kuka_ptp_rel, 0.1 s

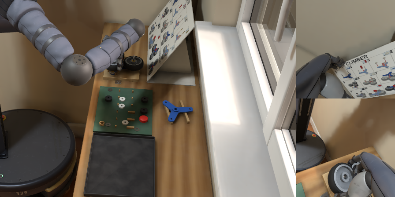R joints 59 60 -67 110 108 -76 -67, 404 -196 829, 0 0 -100, -35 94 0, 50, tips 15 4 124, 15 93 126, 6 45 63, -10 43 56, -22 42 51. L joints 87 -7 -36 71 26 -115 41, 610 -23 1139, 0 0 -100, -100 0 0, 96, tips 15 12 123, 21 -106 124, 4 -106 125, -13 -107 122, -28 -104 102. Torso joints 609. Camera 111 -1605 1815, 24 74 -63, 97 -24 8

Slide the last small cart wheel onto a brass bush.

R: PTP_REL {A1 -0.08, A2 0.03, A3 -0.04, A4 0.34, A5 -0.14, A6 0.18, A7 0.26}
R: GRIP(34.5)
